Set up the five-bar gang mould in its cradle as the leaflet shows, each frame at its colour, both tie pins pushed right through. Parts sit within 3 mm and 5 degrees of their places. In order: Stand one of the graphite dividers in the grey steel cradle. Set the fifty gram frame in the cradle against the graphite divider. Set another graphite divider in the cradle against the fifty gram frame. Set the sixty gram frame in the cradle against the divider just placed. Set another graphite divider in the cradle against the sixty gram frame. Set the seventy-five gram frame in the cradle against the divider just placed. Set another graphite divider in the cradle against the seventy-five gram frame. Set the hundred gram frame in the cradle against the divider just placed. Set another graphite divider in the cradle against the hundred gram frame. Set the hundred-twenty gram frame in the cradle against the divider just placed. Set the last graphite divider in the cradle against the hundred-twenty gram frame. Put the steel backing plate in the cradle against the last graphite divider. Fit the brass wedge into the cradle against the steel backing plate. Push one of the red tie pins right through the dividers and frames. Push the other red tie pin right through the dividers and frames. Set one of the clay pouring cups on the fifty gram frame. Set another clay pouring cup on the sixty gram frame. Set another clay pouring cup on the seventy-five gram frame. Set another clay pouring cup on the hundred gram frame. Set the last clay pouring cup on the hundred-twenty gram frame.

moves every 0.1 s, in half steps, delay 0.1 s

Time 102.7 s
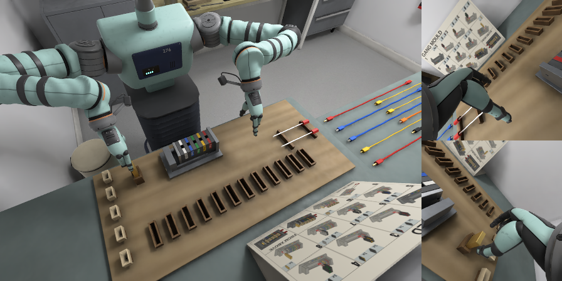C554 R439629327500600499546499411033t513508605i513571606m505537562e353576351 L532630364493600506456491589053t513505605i512416605m505464562e569598441

L602500535505498502500
L602500535505500502500
L602500535
R498498501 L600500536
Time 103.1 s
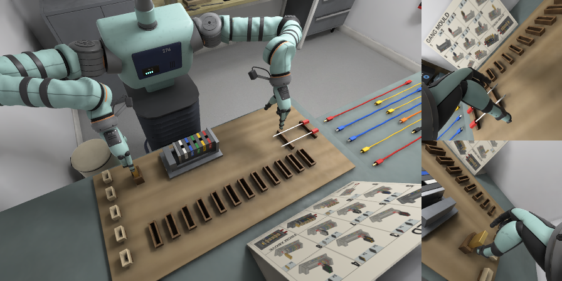C554 R439630328500600500545500411033t513508605i513571606m505537562e353576351 L555630371491599509456487589053t513505605i512416605m505464562e573597458

L600500536
L599500534
L594508532
L586516529
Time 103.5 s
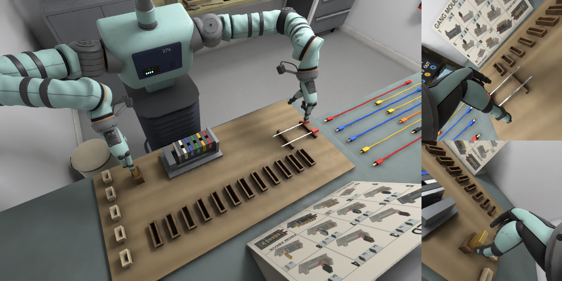C554 R439630327500600500545500411033t513508605i513571606m505537562e353577351 L574631378491599510456487589053t513505605i512416605m505464562e572595469

L559524520
L530526512
L510516506
L499502503
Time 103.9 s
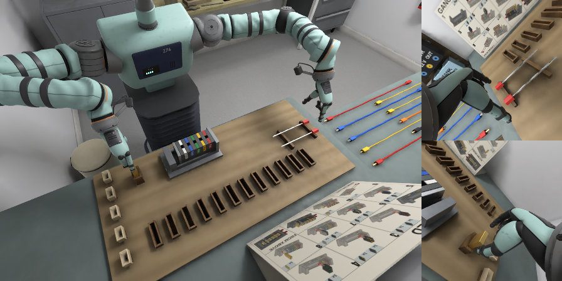C554 R439630327500600500545500411033t513508605i513571606m505537562e353577351 L591636383491599510456487589053t513505605i512416605m505464562e572597472

hold
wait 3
R498498501
R497498499
hold
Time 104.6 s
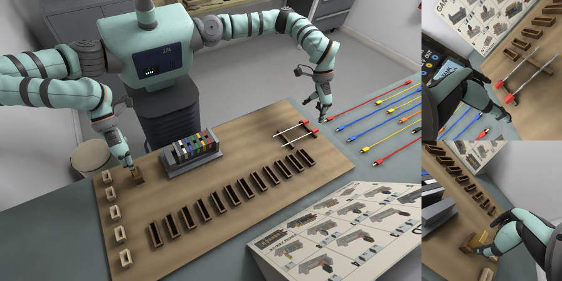C554 R439630327500600500545500411033t513508605i513571606m505537562e353577351 L591637383491599510456487589053t513505605i512416605m505464562e572597473

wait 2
Li501500500m500500501
Lt500501499i502498499m499499510
Lt500503499i504496499m499492527
Lt500505499i504495499m498468540
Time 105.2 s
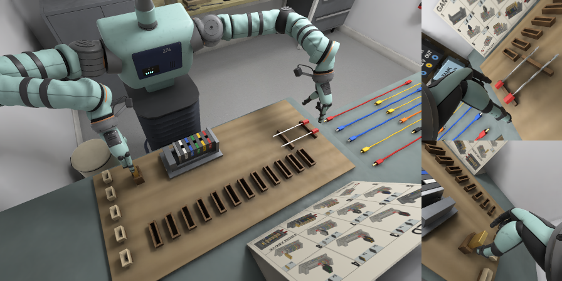C554 R439630327500600500545500411033t513508605i513571606m505537562e353577351 L591637383491599510456487589053t513505605i513416605m505464564e572597473

Lt500505499i504496499m499449533
Lm499460518
Li501500500m500474503
Lm500488500
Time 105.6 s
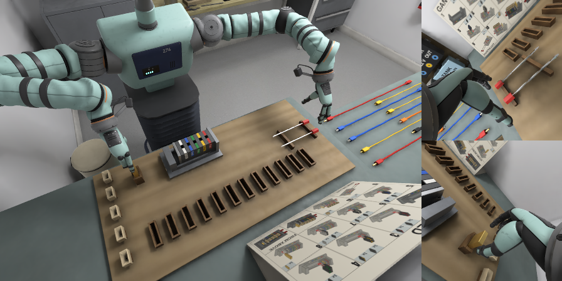C554 R439630327500600500545500411033t513508605i513571606m505537562e353577351 L591637383491599510456487589080t513510603i518413605m504422606e572597473

hold
R498504501t500506500i500496500 L498506501t500495501i500505500m500508500
R498518501t500512500i500490500 L498520501t500489501i500511500
R497528504t500512500i500490500 L497530499501498502500t500487501i500511500m500511499
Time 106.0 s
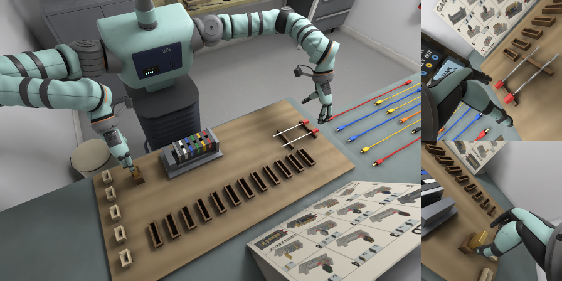C554 R439630327500600500545500411033t513508605i513571606m505537562e353577351 L591637383491599510456487589081t513510603i518413605m504411606e572597472

R497528504t500511500i500488500 L496530500t500487500m500510500
R498520501499500498500t500502499i500496499 L496520502t500488500i500507499m500512500
Rt500504499i500493498m500500499 L498506501t500488500i500511500m500512500
Rt501509498i501489497m500500497 Lt500497500i500502500m500500499
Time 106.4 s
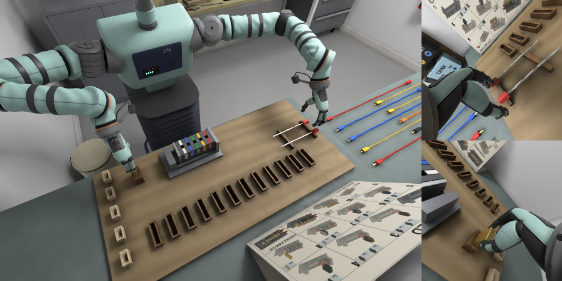C554 R439637327500600499546499411017t513519605i513561606m505536562e353579350 L591644383490599510455486588055t513494604i518426605m504428605e572599472

Rt501512497i501487497 Lt500493500i500504500m500501500
Rt501514497i502487497m500500497 Lt500498500i500503500m500504500
Ri502487497m500500497 Lt500496500i500505500m500505500
Lt500501500i500502500m500502500
